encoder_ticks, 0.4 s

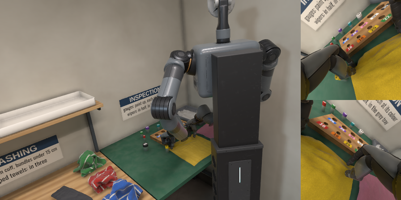R joints 25 16 -97 94 -15 -62 79, 280 145 18, -1 0 -100, 82 57 0, 9, tips 17 25 124, 24 57 126, 6 44 75, -13 40 67. L joints -61 32 -24 115 -53 -38 99, 169 304 16, 1 0 -100, -82 -58 0, 0, tips 17 -32 123, 24 -48 124, 6 -45 63, -14 -43 57. Torso joints 788. Base. Camera -1007 341 770, 94 4 -34, -1 -99 -13
2337,2228,940,3118,1881,1338,2943,9,17,25,124,24,57,126,6,44,75,-13,40,67,1349,2409,1772,3361,1444,1612,3178,0,17,-32,123,24,-48,124,6,-45,63,-14,-43,57,788,0,0,2048

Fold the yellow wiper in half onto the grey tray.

2336,2228,938,3113,1881,1339,2943,0,17,35,121,23,44,122,6,44,72,-13,40,64,1351,2409,1772,3358,1444,1613,3178,0,17,-39,121,23,-42,121,6,-45,63,-13,-43,56,788,0,0,2048
